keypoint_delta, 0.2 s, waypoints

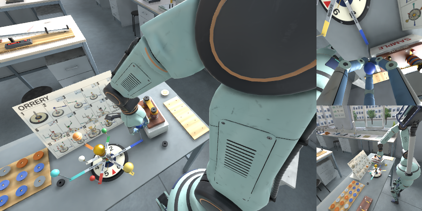R -86 523 298, 9 99 7, 37 -10 92, 6, tips 0 -12 146, 9 5 146, -9 5 147. Base. Camera 1540, 0 78 63, 100 0 0

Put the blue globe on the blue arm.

R505502499491499505487501495t500503499i496497497m504498498 B500500500
